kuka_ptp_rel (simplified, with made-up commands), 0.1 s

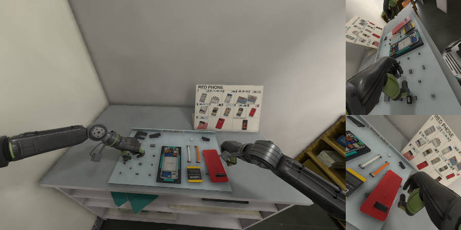R joints 34 56 -40 131 40 -81 48, 425 -214 71, 1 1 -100, 99 14 1, 5, tips 17 33 106, 18 61 108, 6 44 75, -10 40 66, -21 39 60. L joints 91 66 -111 109 111 -42 -46, 416 219 42, 0 0 -100, -27 96 0, 12, tips 17 -28 106, 18 -66 108, 6 -43 75, -10 -40 66, -21 -39 60. Torso joints 378. Base. Camera 108 6 560, 79 6 -61, 7 -100 0

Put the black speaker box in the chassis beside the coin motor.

R: GRIP(4.9)
L: PTP_REL {A1 -1.27, A2 -0.30, A3 1.57, A4 -3.94, A5 3.51, A6 -4.03, A7 -7.38}
L: GRIP(12.0)
